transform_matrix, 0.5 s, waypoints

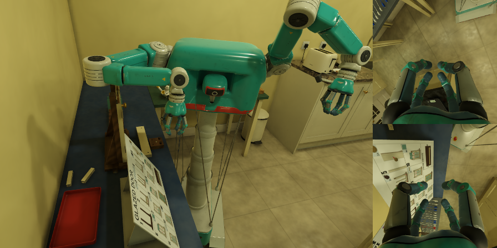R 327 -158 1075, 15 -4 -99, 39 92 2, 42, tips 0 -28 123, 27 0 123, 0 28 123, -28 0 123. L 271 446 1199, 30 -16 -94, -81 -56 -16, 19, tips 0 16 123, 17 0 123, 0 -16 123, -17 0 123. Base. Camera 1053 -90 1585, -84 -2 -55, -7 99 7
right matrix: -0.910 0.386 0.149 0.327 0.384 0.922 -0.041 -0.158 -0.153 0.020 -0.988 1.075; gripper: 0.042; thumb: 0.000 -0.028 0.123; index: 0.027 0.000 0.123; middle: 0.000 0.028 0.123; ring: -0.028 0.000 0.123
left matrix: 0.499 -0.815 0.296 0.271 -0.816 -0.557 -0.156 0.446 0.291 -0.164 -0.943 1.199; gripper: 0.019; thumb: 0.000 0.016 0.123; index: 0.017 0.000 0.123; middle: 0.000 -0.016 0.123; ring: -0.017 0.000 0.123
base: 0.000 0.000 0.000

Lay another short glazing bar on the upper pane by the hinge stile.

right matrix: -0.981 0.048 0.188 0.391 0.033 0.996 -0.082 -0.341 -0.191 -0.074 -0.979 1.081; gripper: 0.043
left matrix: 0.499 -0.815 0.295 0.273 -0.817 -0.556 -0.154 0.443 0.290 -0.164 -0.943 1.199; index: 0.018 0.000 0.123; middle: 0.000 -0.017 0.123
base: -0.001 0.000 0.001
